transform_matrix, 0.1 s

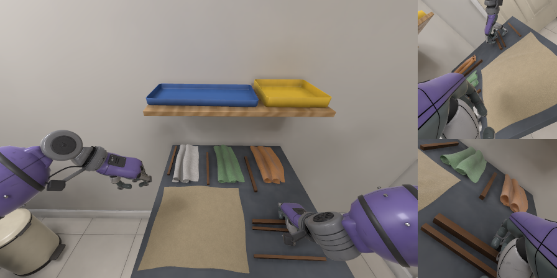R 443 -244 -4, 0 0 -100, 100 -4 0, 28, tips 16 17 107, 16 77 107, 6 43 74, -10 40 66. L 504 227 127, 17 0 -98, -16 99 -3, 10, tips 18 -29 107, 18 -65 108, 6 -43 75, -10 -40 66. Base. Head 0 36. Camera 182 0 542, 81 0 -58, 0 -100 0
right matrix: 0.042 0.999 0.004 0.443 0.999 -0.042 -0.001 -0.244 -0.001 0.004 -1.000 -0.004; gripper: 0.028; thumb: 0.016 0.017 0.107; index: 0.016 0.077 0.107; middle: 0.006 0.043 0.074; ring: -0.010 0.040 0.066
left matrix: -0.971 -0.164 0.173 0.504 -0.168 0.986 -0.005 0.227 -0.170 -0.033 -0.985 0.127; gripper: 0.010; thumb: 0.018 -0.029 0.107; index: 0.018 -0.065 0.108; middle: 0.006 -0.043 0.075; ring: -0.010 -0.040 0.066
base: 0.000 0.000 0.000
head: 0.002 0.622

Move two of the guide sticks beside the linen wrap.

right matrix: 0.042 0.999 0.001 0.442 0.999 -0.042 -0.003 -0.244 -0.003 0.001 -1.000 -0.006; gripper: 0.023; thumb: 0.017 0.022 0.106; index: 0.017 0.072 0.107; middle: 0.006 0.043 0.075; ring: -0.009 0.040 0.065
left matrix: -0.971 -0.164 0.172 0.504 -0.168 0.986 -0.005 0.227 -0.169 -0.033 -0.985 0.127; index: 0.017 -0.065 0.108
head: 0.004 0.622
